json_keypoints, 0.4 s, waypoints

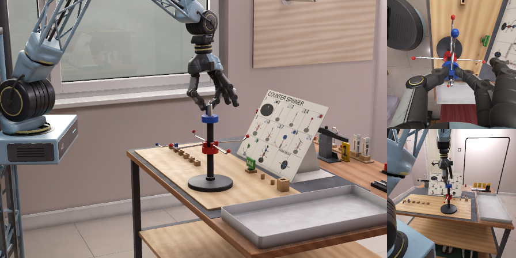R 635 169 296, 6 -3 -100, 92 39 5, 8, tips 0 -16 175, 30 95 176, 0 15 177, -30 95 176. Base. Camera 564 -1870 702, 1 97 -24, 100 -1 -1
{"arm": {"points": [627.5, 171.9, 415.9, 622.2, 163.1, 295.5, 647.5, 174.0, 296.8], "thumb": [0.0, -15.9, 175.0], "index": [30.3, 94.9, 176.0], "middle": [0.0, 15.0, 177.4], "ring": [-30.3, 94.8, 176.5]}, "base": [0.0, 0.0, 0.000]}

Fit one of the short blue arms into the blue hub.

{"arm": {"points": [627.2, 171.8, 412.3, 625.3, 164.7, 292.1, 643.7, 172.5, 293.0], "thumb": [0.0, 1.7, 167.2], "index": [30.3, 94.7, 176.1], "middle": [0.0, -12.4, 163.9], "ring": [-30.3, 94.4, 176.6]}}
